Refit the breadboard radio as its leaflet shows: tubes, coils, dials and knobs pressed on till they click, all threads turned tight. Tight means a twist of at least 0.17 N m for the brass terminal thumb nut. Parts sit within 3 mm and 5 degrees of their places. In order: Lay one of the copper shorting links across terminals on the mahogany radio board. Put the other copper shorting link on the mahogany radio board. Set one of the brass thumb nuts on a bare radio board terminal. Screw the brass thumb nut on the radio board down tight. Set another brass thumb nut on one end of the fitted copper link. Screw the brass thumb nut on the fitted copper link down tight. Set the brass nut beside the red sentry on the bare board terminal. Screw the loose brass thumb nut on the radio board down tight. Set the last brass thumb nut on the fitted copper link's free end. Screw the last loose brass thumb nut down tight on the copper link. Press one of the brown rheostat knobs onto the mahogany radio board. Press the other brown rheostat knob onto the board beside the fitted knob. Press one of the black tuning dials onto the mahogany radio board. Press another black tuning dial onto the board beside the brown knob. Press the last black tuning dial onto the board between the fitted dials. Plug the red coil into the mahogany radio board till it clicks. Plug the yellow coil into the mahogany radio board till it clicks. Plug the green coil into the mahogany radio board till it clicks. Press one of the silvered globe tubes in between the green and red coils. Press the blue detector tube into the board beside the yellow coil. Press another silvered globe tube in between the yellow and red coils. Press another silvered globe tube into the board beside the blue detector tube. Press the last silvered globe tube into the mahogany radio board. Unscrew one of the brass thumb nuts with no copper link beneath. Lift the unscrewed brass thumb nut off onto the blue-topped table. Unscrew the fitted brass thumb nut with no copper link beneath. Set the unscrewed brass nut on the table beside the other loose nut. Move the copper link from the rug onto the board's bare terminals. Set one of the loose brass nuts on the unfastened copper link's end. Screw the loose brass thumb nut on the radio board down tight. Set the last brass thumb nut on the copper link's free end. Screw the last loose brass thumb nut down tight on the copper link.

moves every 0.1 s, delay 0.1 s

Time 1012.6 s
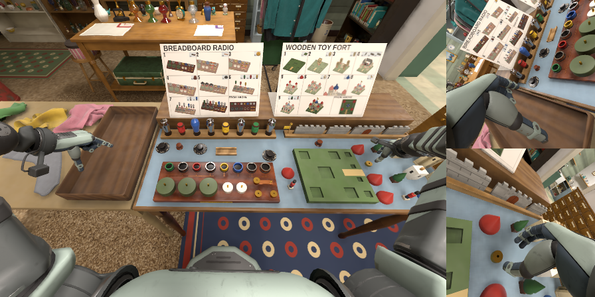C553 R658640347499600501572500570037t513514604i520564606m505564605r491534555e601548289 L405603321499600500449500414061t512511603i513411604m505464562r491466555e428512277

R500509500
R500518500
R500523500
R500522500
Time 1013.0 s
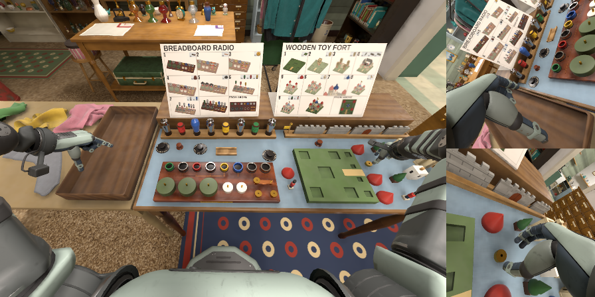C553 R658645347499600501572500570037t513514604i520564606m505564605r491534555e602551290 L405603321499600500449500414061t512511603i513411604m505464562r491466555e428512277

R500519500
R500517499
R499513499
R499509499
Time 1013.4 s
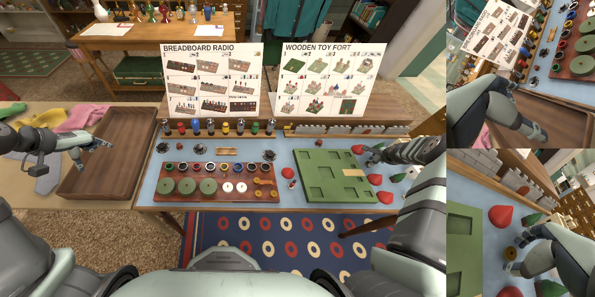C553 R658652347499600501572500570037t513514604i520564606m505564605r491534555e603558291 L405603321499600500449500414061t512511603i513411604m505464562r491466555e428512277

R500505499
hold
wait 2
R499500500500501500500t500503500i500495500m500496500
R499500500500502500500t500507500i500492500m500493500
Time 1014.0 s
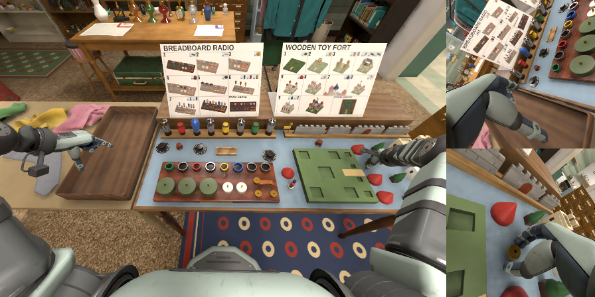C553 R658654347499600501572500570037t513514604i520564606m505564605r491534555e603560292 L405603321499600500449500414061t512511603i513411604m505464562r491466555e428512277

Rt500510500i500489500m500490500
R499500499t500511500i500493500m500492500
Rt500504500i500494500
Rt500501499i499496499m500499499
